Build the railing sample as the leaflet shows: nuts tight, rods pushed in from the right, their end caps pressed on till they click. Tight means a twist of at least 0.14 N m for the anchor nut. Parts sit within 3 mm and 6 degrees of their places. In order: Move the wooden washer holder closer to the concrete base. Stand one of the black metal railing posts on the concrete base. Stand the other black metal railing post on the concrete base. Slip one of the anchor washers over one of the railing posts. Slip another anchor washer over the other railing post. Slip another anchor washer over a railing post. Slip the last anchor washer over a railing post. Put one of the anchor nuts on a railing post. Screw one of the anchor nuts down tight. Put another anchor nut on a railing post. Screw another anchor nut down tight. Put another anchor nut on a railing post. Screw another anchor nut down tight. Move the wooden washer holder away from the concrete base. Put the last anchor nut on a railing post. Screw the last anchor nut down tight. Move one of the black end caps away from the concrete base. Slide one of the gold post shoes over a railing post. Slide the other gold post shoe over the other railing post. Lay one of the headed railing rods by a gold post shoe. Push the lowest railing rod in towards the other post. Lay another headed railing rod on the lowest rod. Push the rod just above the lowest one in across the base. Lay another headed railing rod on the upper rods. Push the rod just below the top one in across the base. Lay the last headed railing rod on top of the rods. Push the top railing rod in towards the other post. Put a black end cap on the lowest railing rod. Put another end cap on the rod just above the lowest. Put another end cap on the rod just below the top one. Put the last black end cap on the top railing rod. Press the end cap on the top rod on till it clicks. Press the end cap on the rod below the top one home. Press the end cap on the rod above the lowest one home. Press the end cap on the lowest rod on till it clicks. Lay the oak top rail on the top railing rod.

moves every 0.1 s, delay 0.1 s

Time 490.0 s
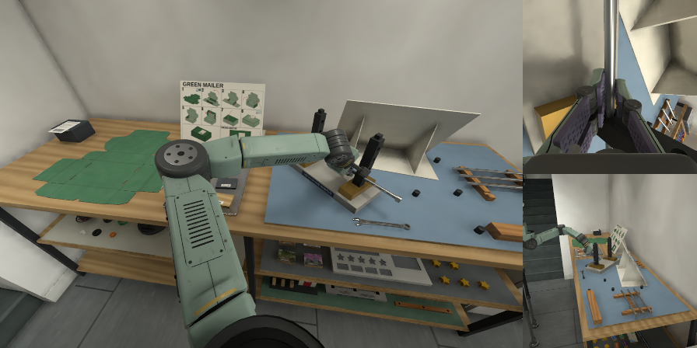C542 R581612386551570550558429541011e464563325

hold
hold
R495500506
R490499513
R486499518
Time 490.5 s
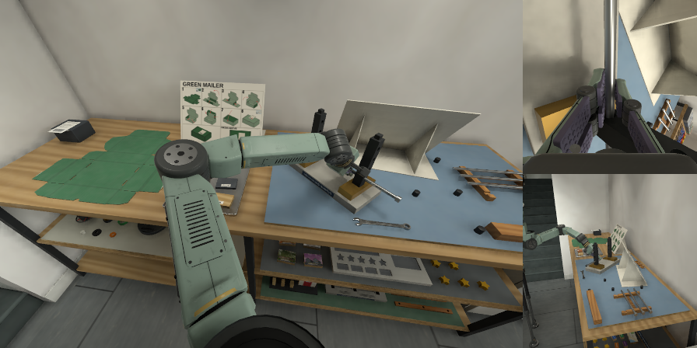C542 R580612387551570550558429541010e464563325

R485499521
R485499520
R487499517
R490499513
R493499509
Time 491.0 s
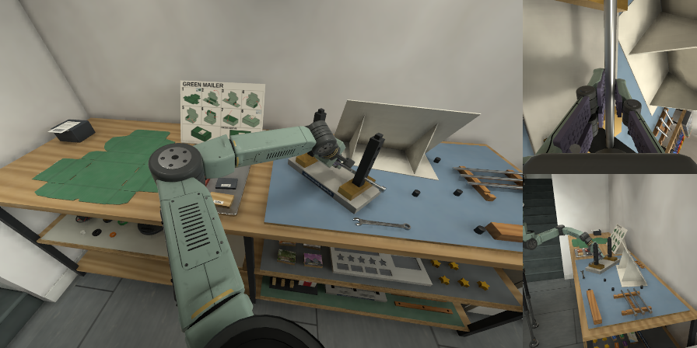C542 R573611397551571549558430541010e462564324

R496499504
R498500502
hold
hold
hold
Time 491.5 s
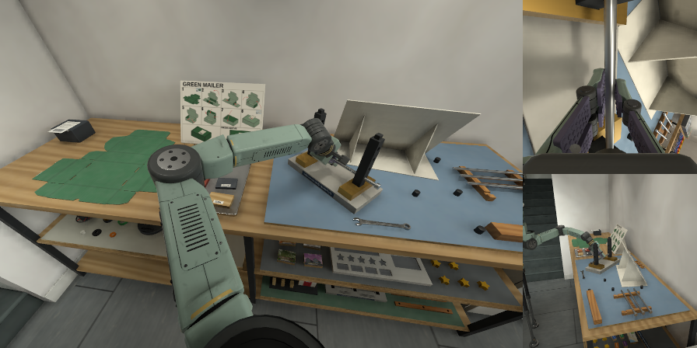C542 R570611399551570550557429541010e461565324

R496500505
R492500511
R489500515
R488500516
R490500513
R493500508
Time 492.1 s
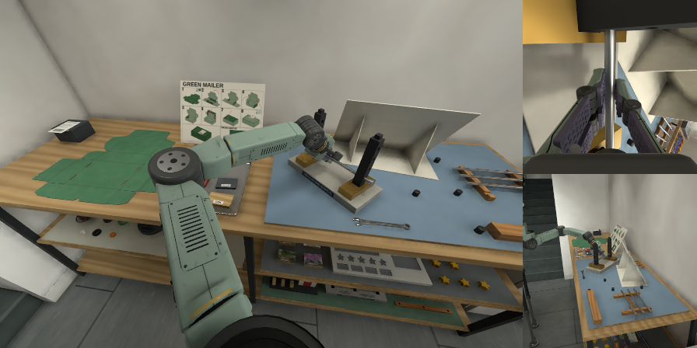C542 R566612405551571549558429541010e461566324

R496500505
hold
hold
R499499501500500500515
hold
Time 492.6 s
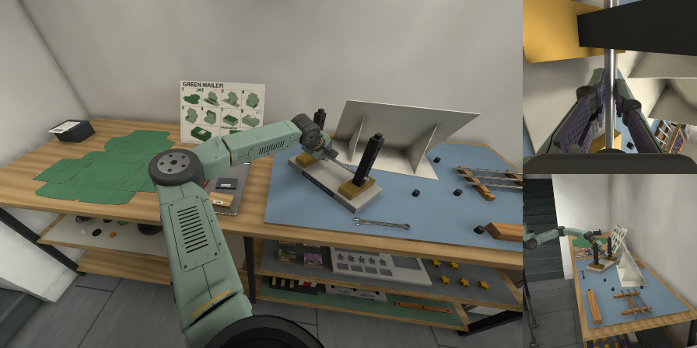C542 R565612408551570550558429541010e460567324

hold
hold
hold
hold
hold
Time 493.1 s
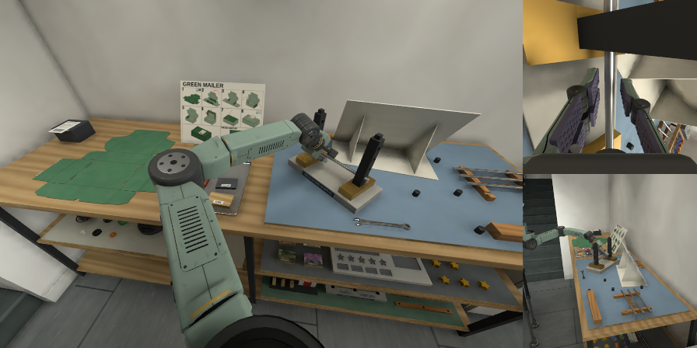C542 R564611408551570550558429541025e460567324

hold
R496495496
R491487491
R488475488
R488464489
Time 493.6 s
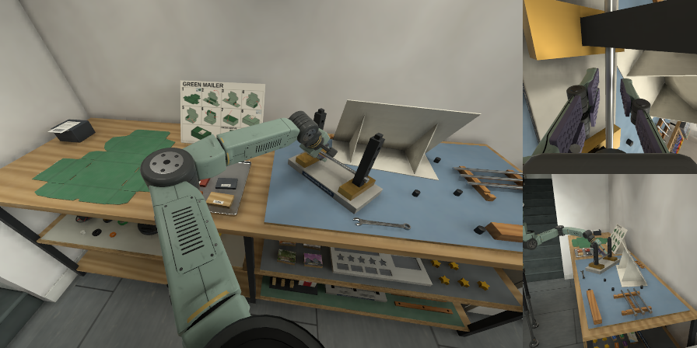C542 R562608405551570550558429541026e458566322

R493454493
R498449498
R501446500
R501447500
R501447500
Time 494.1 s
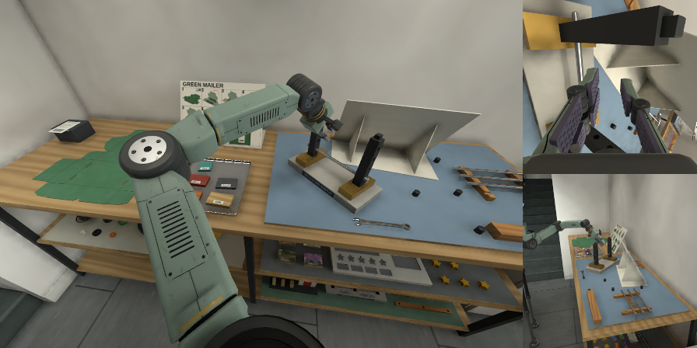C542 R559581403551570550558429541025e457554319

R500446500
R500449500
R501451500e514489503
R501459500e514495505
R500467501e512493503
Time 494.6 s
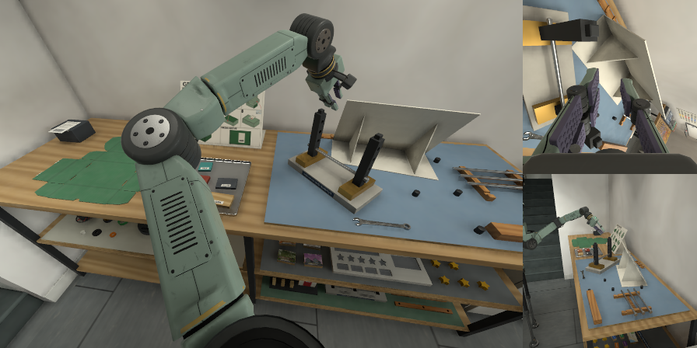C542 R559553403551570549558429541025e463544318

R500478501e508494501
R500486500e506498502
R500495501e503501502
Re500501501
R500500500
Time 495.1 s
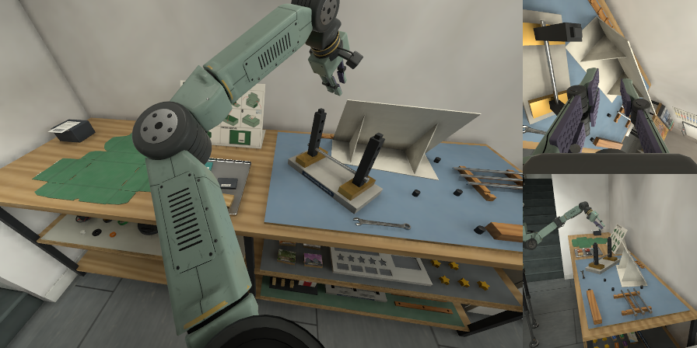C542 R559544403551571549558429541025e467542320

hold
hold
B500499500
B501496500
B502492500
B503489500
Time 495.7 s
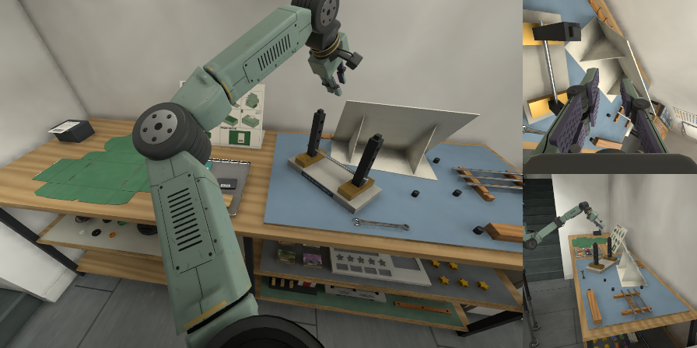C542 R559545403551570550558429541025e467543320

B504487500
B504484500
B505481500
B506478500
B507475500
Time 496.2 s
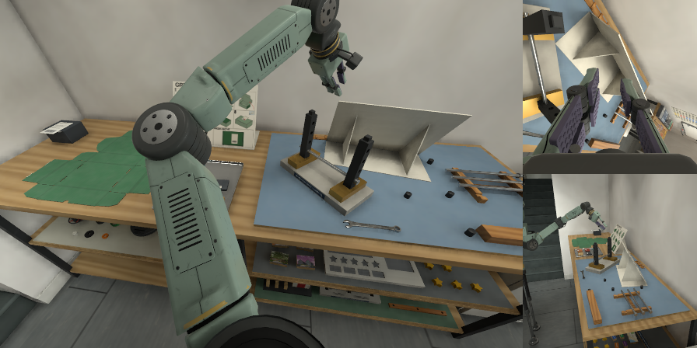C542 R559545403551570550558429541025e466543320

B507473499
B507471499
B508468500
B509465500
B510464500
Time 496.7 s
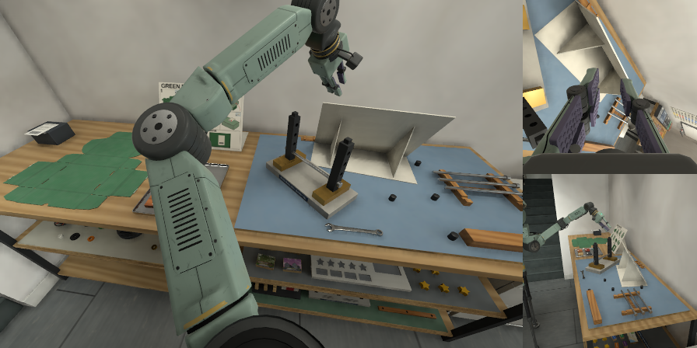C542 R559545403551570550558429541025e465543319

B510463500
B510462500
B510460499
B511458499
B511457500
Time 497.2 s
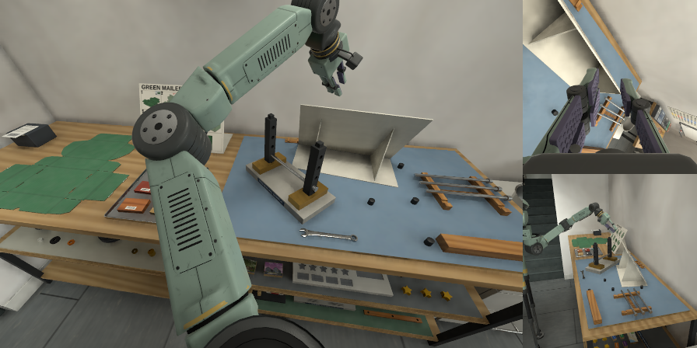C542 R559545403551570550558429541025e465543319

B512456500
B512456500
B511455499
B511455499
B512455500
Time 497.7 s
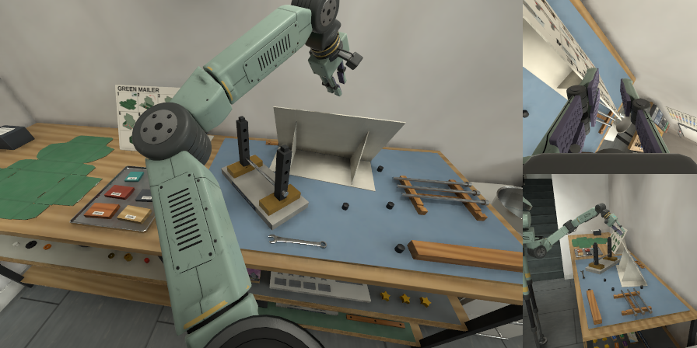C542 R559545403551570549558429541026e467542320

B512456500
B512455500
B511456500
B511458499
B511458499
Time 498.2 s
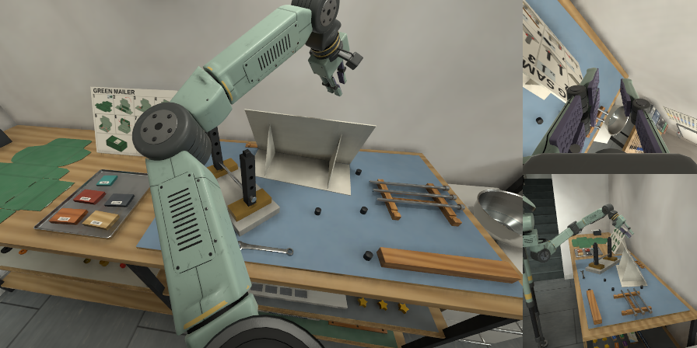C542 R559545403551570549558429541025e465543319

B511459500
B510461500
B510462500
B509464500
B509467499
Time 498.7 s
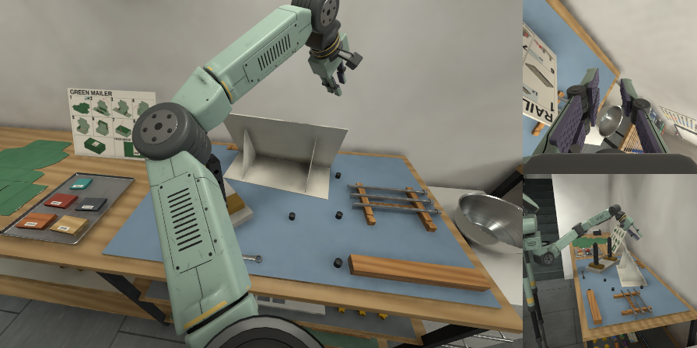C542 R559545403551570550558429541026e465543319

B508469499
B508471500
B507473500
B506475500
B506478500
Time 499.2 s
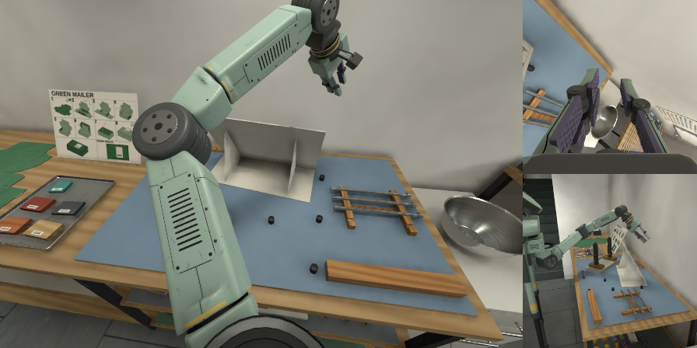C542 R559545403551570550558429541025e466542319

B505481500
B504483500
B503487500
B503490500
B502493500
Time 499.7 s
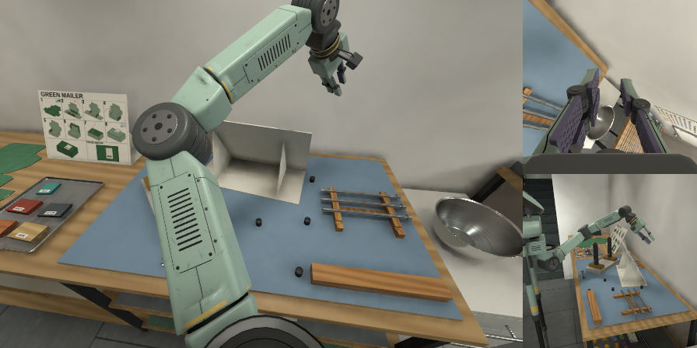C542 R559545403551570550558429541025e466543320

B501496500
hold
hold
hold
hold
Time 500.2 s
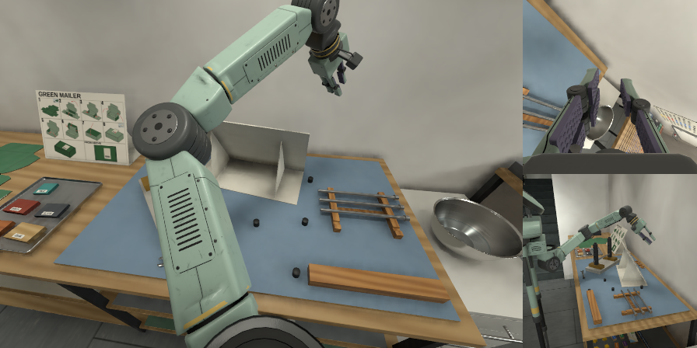C542 R559545403551570550558429541025e467543320

R505505497498499501504
R511512493495497502500
R521522487491494503500e516505509
R528530482488491504500e523506512
R532535481487489505500e528501511
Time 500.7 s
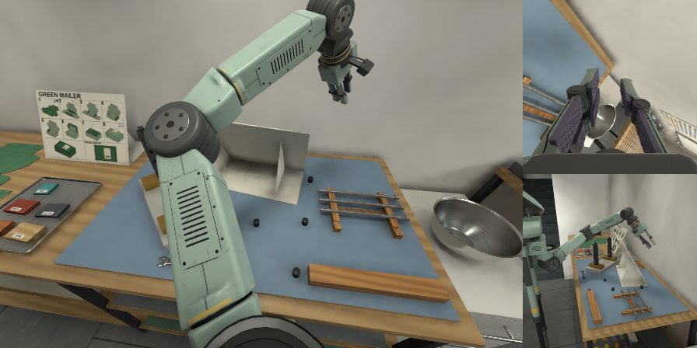C542 R566552399546577545557436552026e471543322

R532535480487489505500e531504512
R532536479487489505500e534510514
R531538480487488506500e535508511
R530538480487488507500e538504508
R530537481488488507500
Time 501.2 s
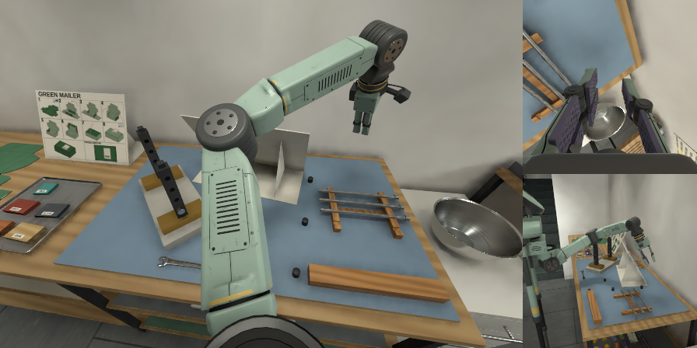C542 R581570389530589534549455574029e488546328

R529539481489488507500
R528540481489488507500
R527541482490487508500
R526540483491487508500
R526542483491487508500
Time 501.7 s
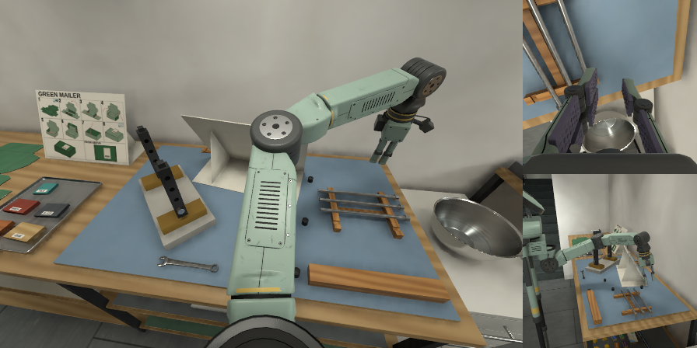C542 R597591379511598519534479592029e510550331

R524541485491488508500e544515496
R520538487492489508500
R517532489494491507500
R512524492497493505500
R507515495498495503500
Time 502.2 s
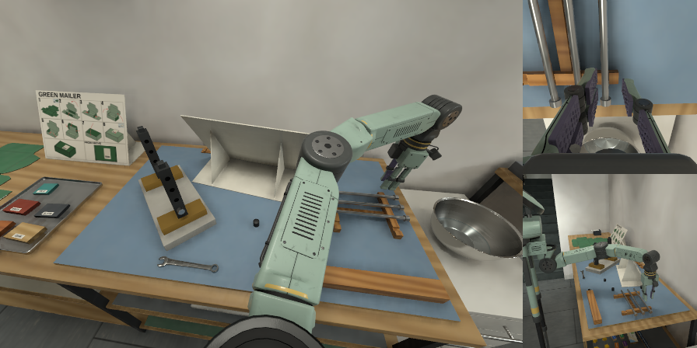C542 R610614370492600503513498599029e533560328

R503508498
R502503499
R501501500500500500500
hold
hold
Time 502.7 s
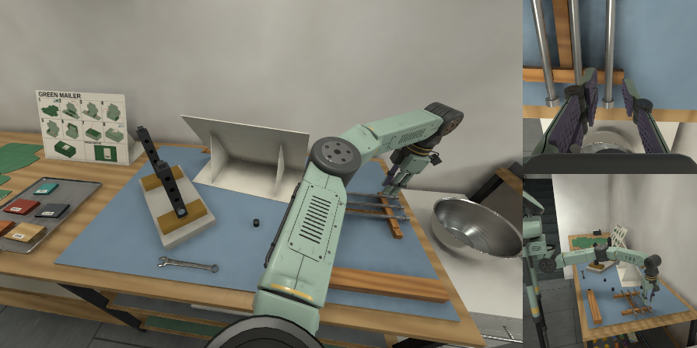C542 R611617369490599501510500600029e538562327

R495503500
R489507501500501500500
R482513502500502500500
R479517501500502500500
R485517501
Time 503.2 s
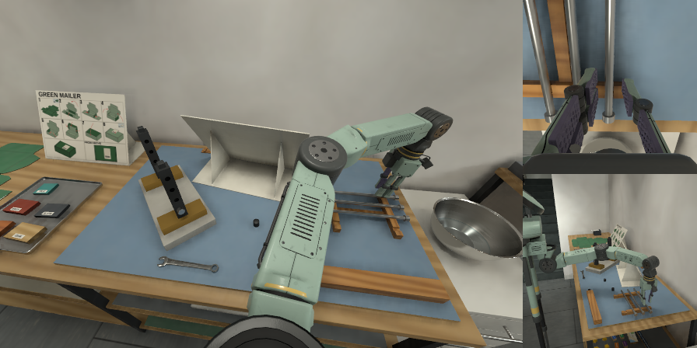C542 R606622370490599502512500599030e532563329

R493516501
R498513500
R499509500
R499504500
hold
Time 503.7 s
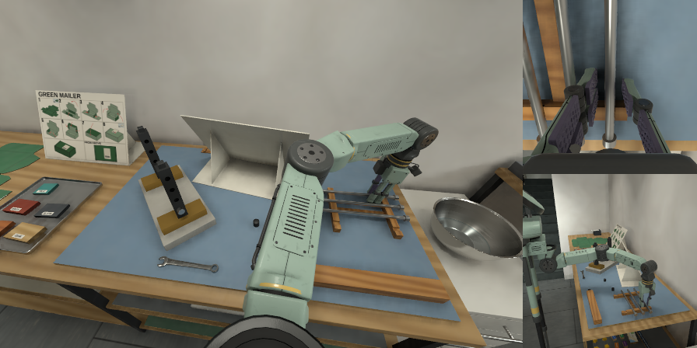C542 R603629370490599501512500599029e527566332

hold
R500500500500501500470
hold
hold
hold
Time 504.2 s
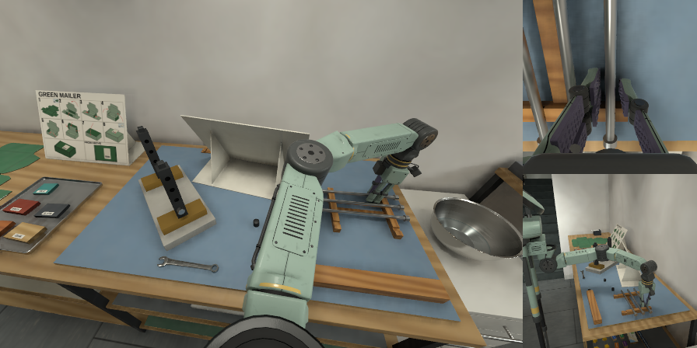C542 R602629370490599502513500599018e526567332

hold
hold
hold
hold
hold
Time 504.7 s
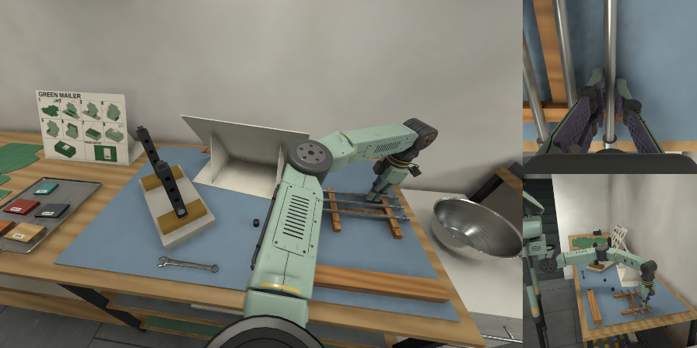C542 R602629370490599501513500599011e526567332

hold
hold
hold
R500493500
R500485500
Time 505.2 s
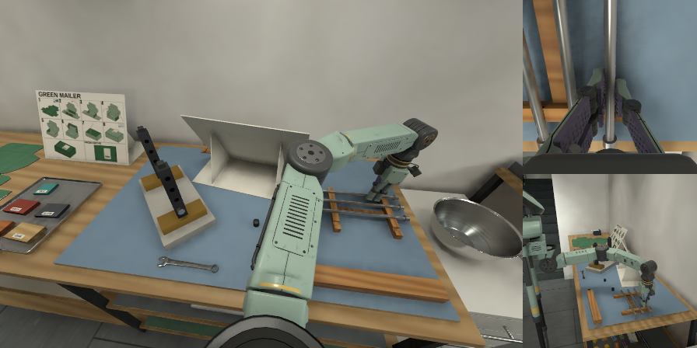C542 R602629370490599501513500599010e526567332

R500477498
R499473493
R498471484
R497472475
R496479473
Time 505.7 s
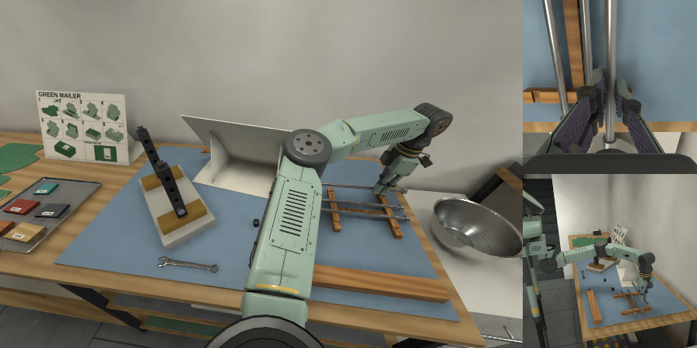C542 R602615365490600502513499599010e525560331

R496486477
R498493483
R499498489
R500500494
hold
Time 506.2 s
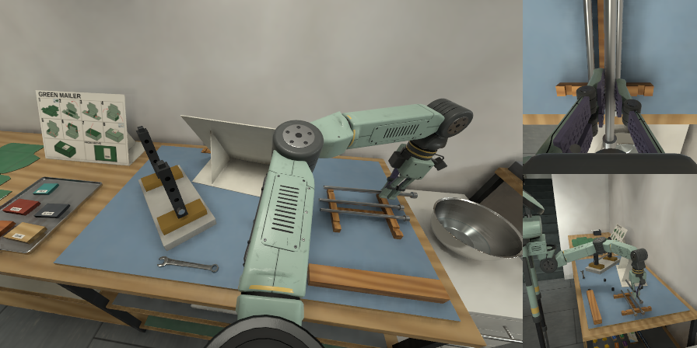C542 R600610356490599502513500599010e520555331

R500499500
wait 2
B499502500
B498505500
B497509500
B496512500
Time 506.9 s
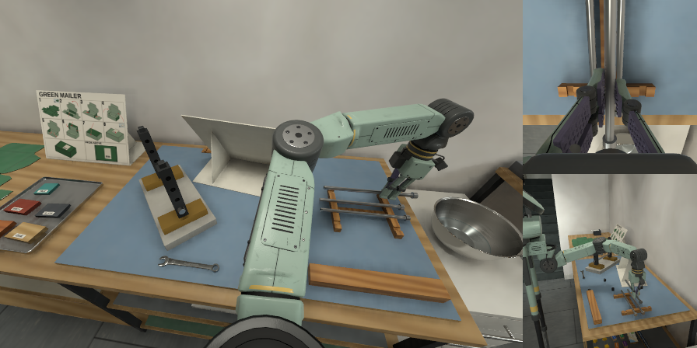C542 R600610355490599501513500599010e519555331

B495516500
B494519500
B492522500
B491525500
B490528500
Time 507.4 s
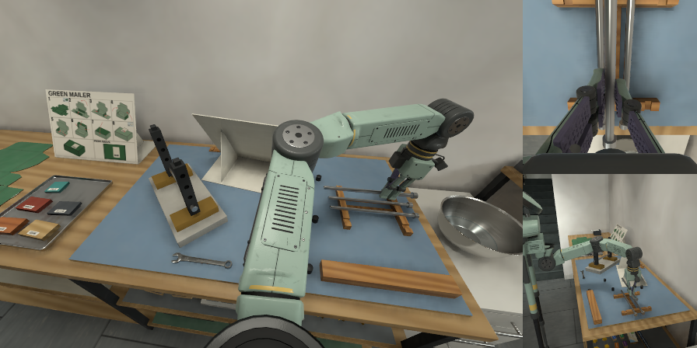C542 R600610355490599501513500599010e519555331

B490530500
B489533500
B488535500
B487537500
B487539500
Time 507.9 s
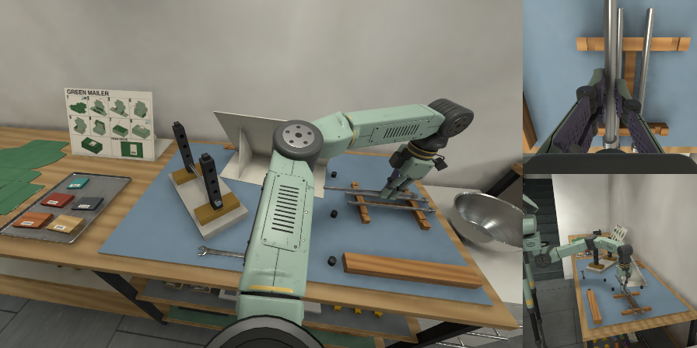C542 R600610355490599501513500599010e519555331

B486541500
B486543500
B486543500
B485543499
B485543499
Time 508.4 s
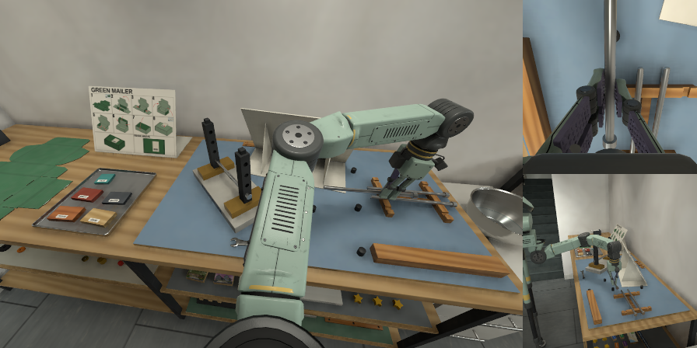C542 R600610355490599501513500599010e519555331

B484544500
B485544500
B485544500
B485544500
B485542500
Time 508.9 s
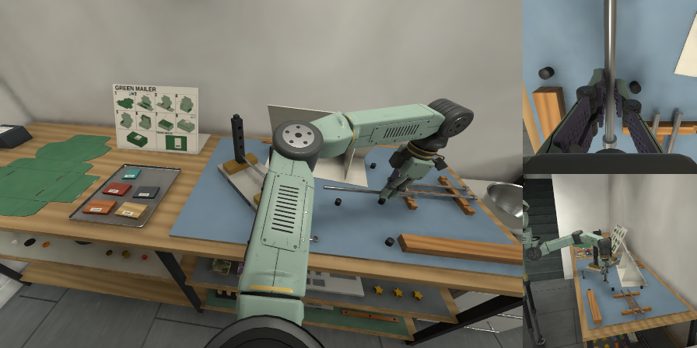C542 R600610355490599501513500599010e519555331

B486541500
B487540500
B487538500
B488535500
B488534500
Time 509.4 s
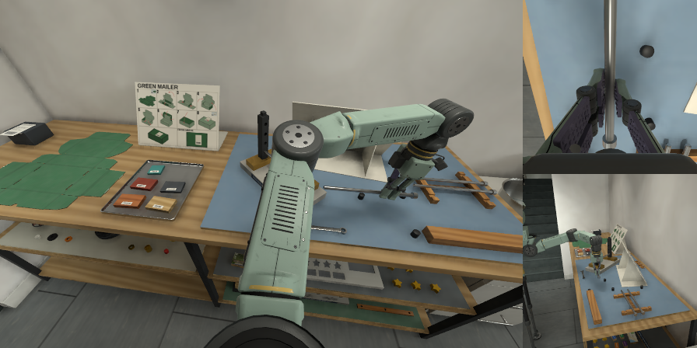C542 R601610355490599501513500599010e520555331

B489531500
B491528500
B492525500
B492523500
B493519500
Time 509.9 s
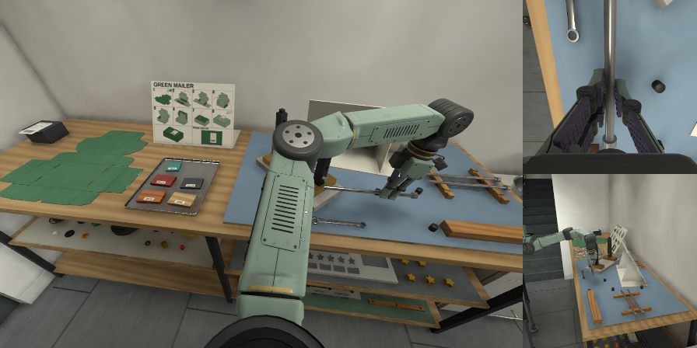C542 R600610355490599501513500599010e519555331

B495516500
B496512500
B497509500
B498505500
hold
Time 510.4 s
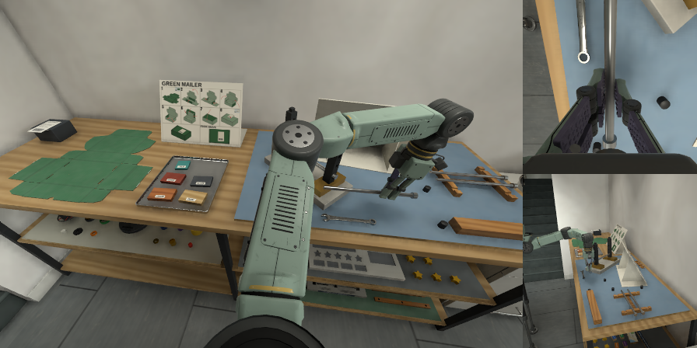C542 R601610355490599501513500599010e520555331

hold
hold
hold
R501499499
R506497496502503498500
R513493491504507496500
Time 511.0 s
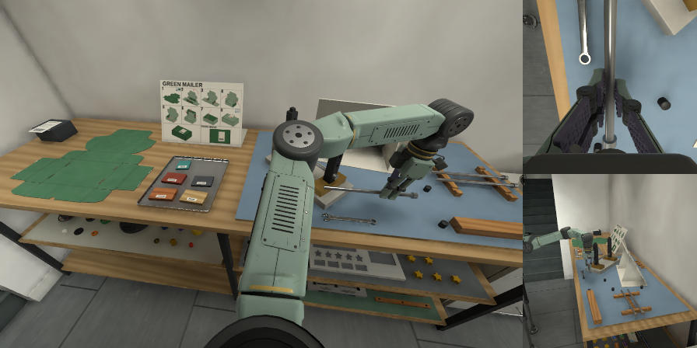C542 R601610355490599501513500599010e520555331

R520490487506511494500
R524487483507514492500
R522485479508515492500
R517483477509515492500
R510482476509514492500
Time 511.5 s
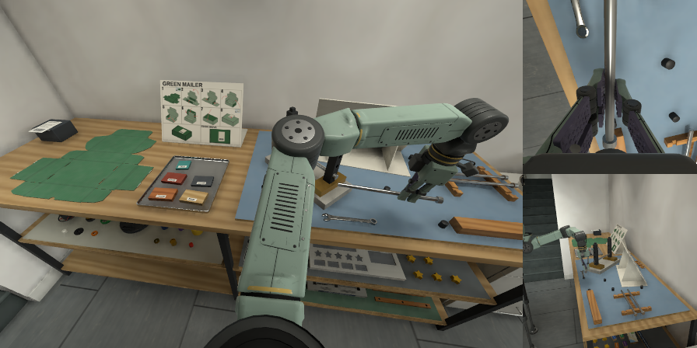C542 R611604347503599514533486593010e519552330

R503482475509514493500
R494483477509514494500e477494501
R485484479510514494500e472507505
R477488484510513495500e465508504
R472492489511513495500
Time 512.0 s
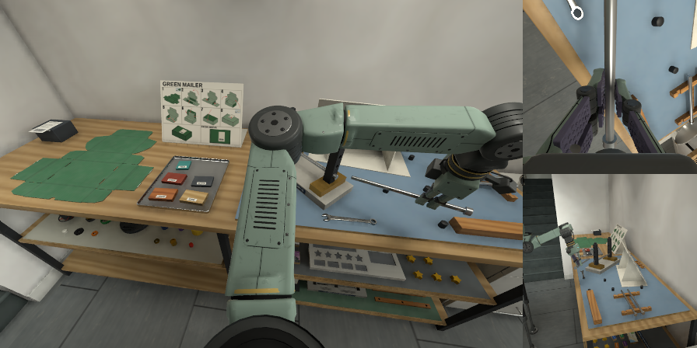C542 R610595334522593529553464576010e508549330

R469496494512513496500
R469500498511512497500
R475501500509509498500
R481501500507507498500
R489500500504504499500
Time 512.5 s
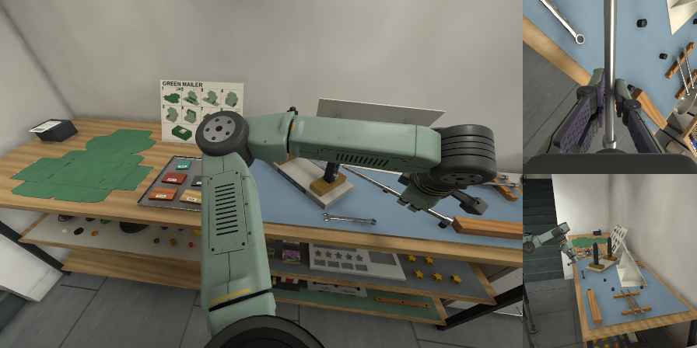C542 R595592331537583541565445553010e485550329

hold
hold
R500500500500500500500
hold
hold
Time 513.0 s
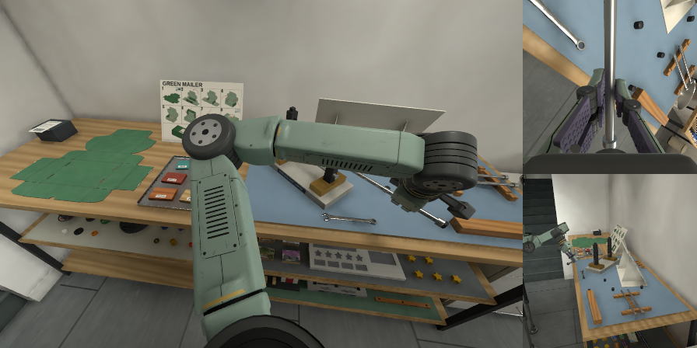C542 R592592331540582542566443549010e481551328

R501505503
R502510507
R503514511500501500500
R504516514
R503516513
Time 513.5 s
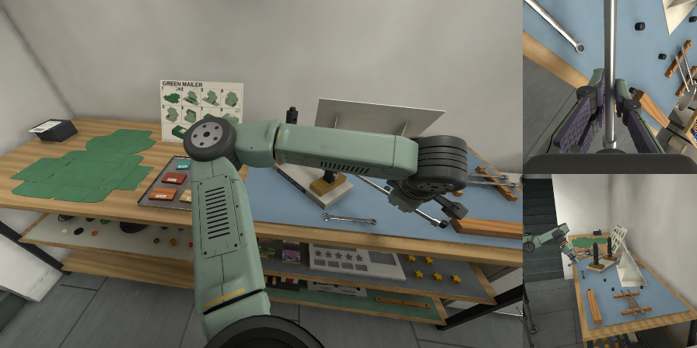C542 R593596334540582542566443548010e481553329

R502512510
R499506508
R497501506
R497499504
R498499502
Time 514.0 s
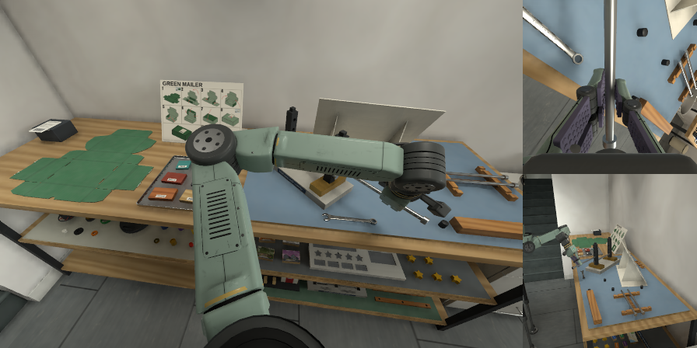C542 R594602339540581542566443548010e480557330

R499500501
hold
hold
hold
R496500505
R491500512
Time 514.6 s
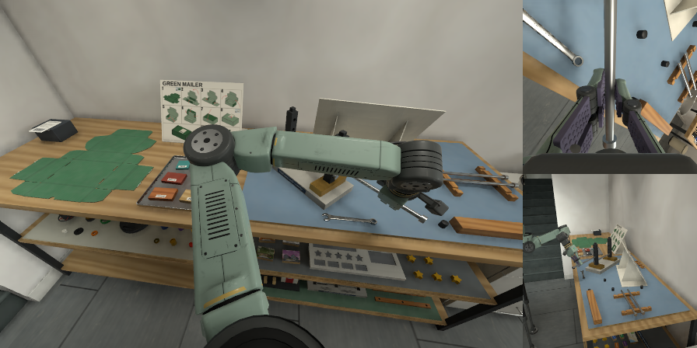C542 R593602340540581542566443548010e479557330

R484500521
R479500529
R476500534
R475500535
R475500533e479512493
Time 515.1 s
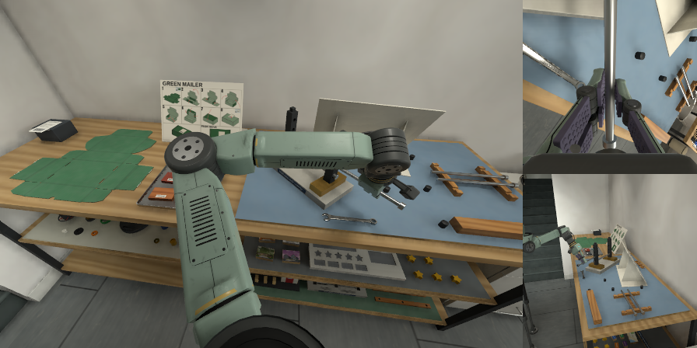C542 R584602353540581542566443548010e469560327

R476500533
R480500528
R484501522
R489501514
R494500509
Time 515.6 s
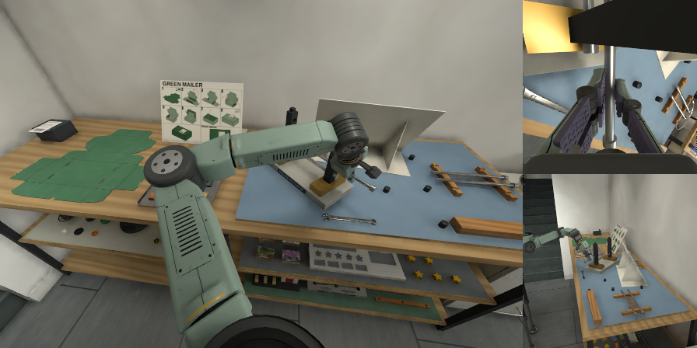C542 R572602369540581542566442548010e460565323

R497500505
R499501502500500500516
hold
hold
hold
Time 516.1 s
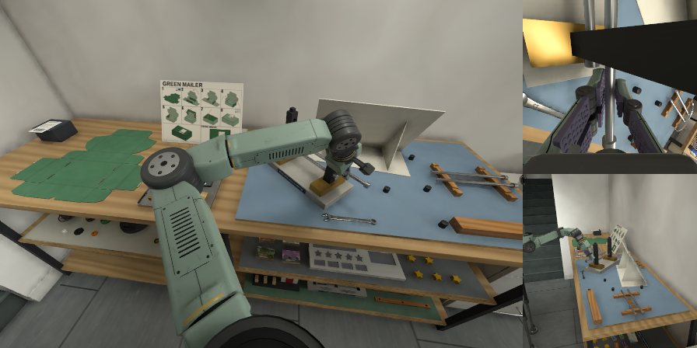C542 R570602371540581542566443548014e459566323

hold
hold
hold
hold
hold
